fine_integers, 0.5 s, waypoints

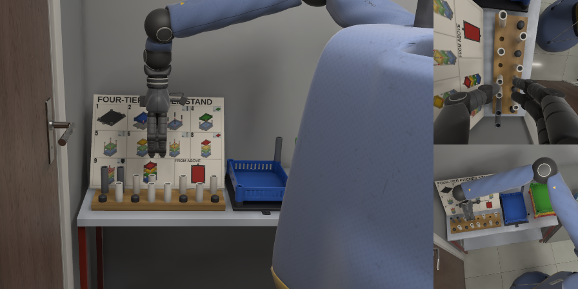R 799 128 164, -7 2 -100, -91 40 7, 23, tips 0 -23 176, 15 23 178, -15 22 178. Camera -477 667 641, 82 -47 -31, -48 -87 5
79932,12827,16381,16955,-25888,-865,2328,0,-2346,17615,1517,2255,17782,-1517,2209,17820

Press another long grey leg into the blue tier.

85664,22199,13245,17025,-26004,-801,2326,0,-2315,17628,1517,2190,17772,-1517,2207,17804
